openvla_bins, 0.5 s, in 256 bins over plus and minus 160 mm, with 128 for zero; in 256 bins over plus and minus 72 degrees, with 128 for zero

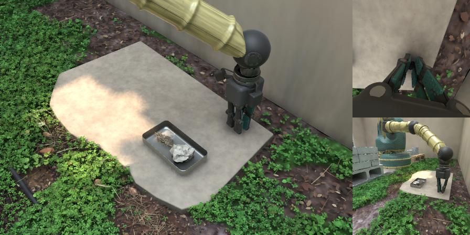R 167 12 976, 0 72 69, 82 -39 41, 14. Camera 721, 1 -72 -69

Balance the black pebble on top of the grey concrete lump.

106 110 87 129 131 125 24
